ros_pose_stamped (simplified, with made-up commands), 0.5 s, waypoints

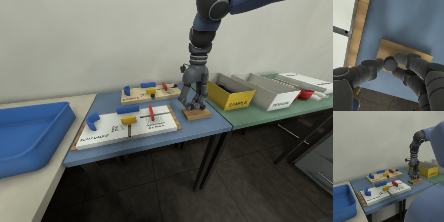R 547 -172 60, -1 0 -100, 41 -91 -1, 13, tips 0 -18 176, 15 19 177, -15 17 177. Base. Camera 141 -14 335, 80 -9 -59, -11 -99 0
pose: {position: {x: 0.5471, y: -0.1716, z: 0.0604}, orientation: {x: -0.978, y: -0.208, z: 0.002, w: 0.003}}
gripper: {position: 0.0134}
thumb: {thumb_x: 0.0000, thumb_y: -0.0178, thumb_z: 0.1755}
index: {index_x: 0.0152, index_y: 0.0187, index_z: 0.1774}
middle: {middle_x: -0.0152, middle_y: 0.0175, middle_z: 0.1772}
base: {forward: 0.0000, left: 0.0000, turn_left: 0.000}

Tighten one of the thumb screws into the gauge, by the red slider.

pose: {position: {x: 0.5550, y: -0.1020, z: 0.0754}, orientation: {x: -0.870, y: -0.493, z: 0.000, w: 0.003}}
gripper: {position: 0.0001}
thumb: {thumb_x: 0.0000, thumb_y: -0.0008, thumb_z: 0.1685}
index: {index_x: 0.0152, index_y: 0.0047, index_z: 0.1724}
middle: {middle_x: -0.0152, middle_y: 0.0035, middle_z: 0.1723}
base: {forward: -0.0003, left: 0.0000, turn_left: -0.001}
